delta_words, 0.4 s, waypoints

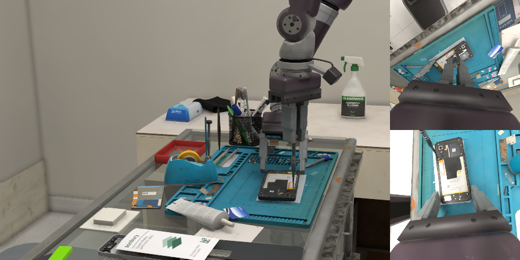R 177 460 1354, -12 80 -59, -98 0 20, 74. L 186 357 1247, -1 100 1, -85 -1 -53, 14. Base. Camera 486, -1 26 96, 100 3 0

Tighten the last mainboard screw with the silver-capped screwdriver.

R right 0 tipaway 0 close 6 L down 3 cw 17 close 14 B500500500
